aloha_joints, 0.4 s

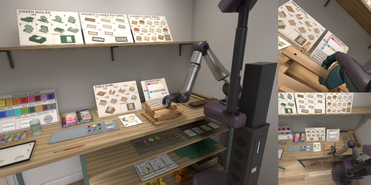R joints -54 38 17 123 -106 69 156, 386 326 116, 50 0 -87, 87 0 50, 26, tips 15 25 124, 24 66 125, 7 66 125, -10 43 55, -22 42 51. Torso joints 690. Base. Camera -626 992 580, 88 -38 -27, -40 -91 -4
[-0.935, 0.660, 0.289, 2.141, -1.848, 1.212, 2.721, 0.27, 0.015, 0.025, 0.124, 0.024, 0.066, 0.125, 0.007, 0.066, 0.125, -0.010, 0.043, 0.055, -0.022, 0.042, 0.051, 0.690, 0.000, 0.000, 0.000]

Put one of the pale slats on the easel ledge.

[-0.934, 0.693, 0.278, 2.133, -1.877, 1.215, 2.744, 0.11, 0.016, 0.037, 0.122, 0.023, 0.059, 0.124, 0.006, 0.062, 0.123, -0.010, 0.044, 0.055, -0.021, 0.041, 0.052, 0.690, 0.000, 0.000, 0.000]
